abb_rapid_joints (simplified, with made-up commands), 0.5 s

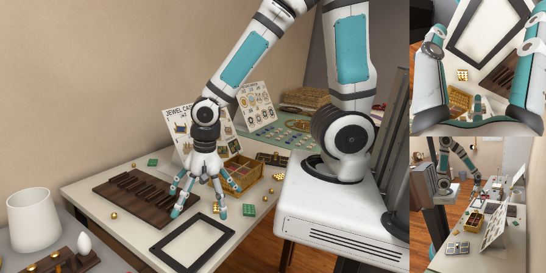R joints -17 6 142 -1 32 49, 370 92 107, 0 -1 -100, 86 -51 1, 158, tips 0 -90 147, 111 -36 131, 53 73 147, -53 73 147, -106 -34 135. Torso joints 665. Base. Camera 144 663 518, 35 -87 -35, -92 -38 5
MoveAbsJ [-16.8,5.7,142.0,-1.0,32.3,48.5], v10, fine, tool0;
g_MoveTo 158.1;
Set_thumb [0.0,-90.2,146.6];
Set_index [111.1,-36.1,130.8];
Set_middle [53.1,72.9,146.7];
Set_ring [-52.6,73.1,146.7];
Set_little [-106.0,-34.3,135.3];
Set_torso [665.1];
Set_base [0.0,0.0,0.0];

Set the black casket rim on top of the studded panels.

MoveAbsJ [-21.6,14.9,141.4,-0.3,23.5,37.5], v150, fine, tool0;
Set_thumb [0.0,-90.1,146.7];
Set_index [113.8,-37.3,128.1];
Set_middle [53.1,72.8,146.8];
Set_ring [-52.5,73.1,146.8];
Set_little [-109.7,-35.6,131.7];
Set_base [0.0,-0.2,0.0];
